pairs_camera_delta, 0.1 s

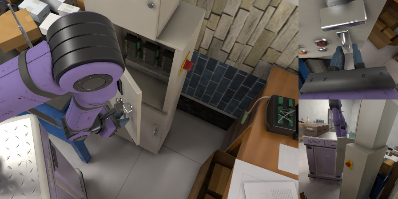R -98 68 949, 64 -6 77, 52 76 -38, 23. Camera 1726, 5 -46 -88

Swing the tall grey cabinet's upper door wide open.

position x=-9 y=+8 z=-4 rotation rx=+0.3 ry=-1.7 rz=-4.7
